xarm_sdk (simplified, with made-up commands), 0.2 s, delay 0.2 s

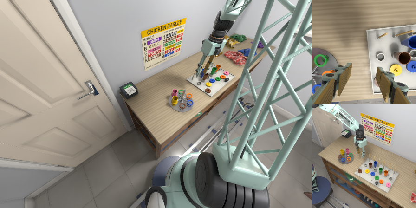R 737 -219 193, -2 2 -100, 36 -93 -2, 64. Base. Camera 52 205 736, 58 -4 -81, -7 -100 0
arm.set_servo_cartesian([736.6, -218.9, 192.8, -178.8, 0.6, 21.0])
arm.set_gripper_position(311)
base.move(0.0, 0.0, 0.0)

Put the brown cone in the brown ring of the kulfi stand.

arm.set_servo_cartesian([794.6, -294.6, 160.7, -180.0, 0.1, 29.9])
base.move(0.0, -0.2, 0.0)
